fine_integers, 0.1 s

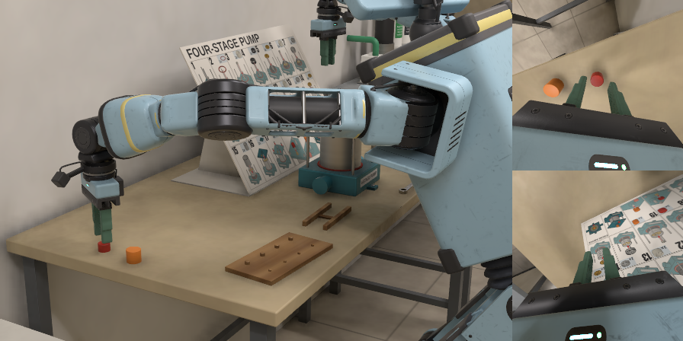R 559 -468 260, -1 0 -100, 20 98 0, 20. L 621 466 38, -1 1 -100, 84 -54 -1, 40. Base. Camera -391 1591 638, 48 -83 -30, -87 -50 0
55909,-46795,26008,-3177,-31181,-49,2004,62106,46596,3783,-27452,-15063,81,3974,0,0,0

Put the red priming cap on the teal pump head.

55923,-46804,25993,-3188,-31161,-39,2004,61904,46468,1897,-27437,-15059,93,3974,-10,-7,0
